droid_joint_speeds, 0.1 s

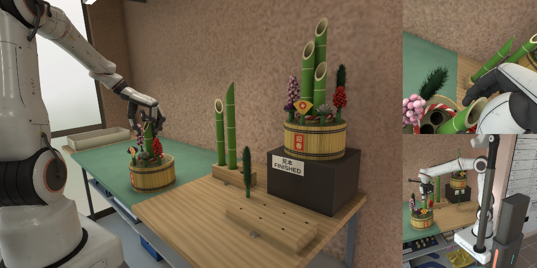R joints -37 4 109 -61 70 71, 554 219 253, 2 1 -100, 82 -57 1, 48, tips 21 32 176, 34 101 178, 8 101 178, -14 56 89, -30 55 80. Torso joints 496. Base. Camera -79 -586 461, 76 61 -23, 61 -79 -7

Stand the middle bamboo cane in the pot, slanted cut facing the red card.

[-0.01, -0.08, -0.21, 0.01, 0.27, -0.30, 0.65, 0.000, 0.000, 0.000, 0.000, 0.000, 0.000, 0.000, 0.000, 0.000, 0.000, 0.000, 0.000, 0.000, 0.000, 0.000, 0.000, 0.000, 0.000, 0.00]
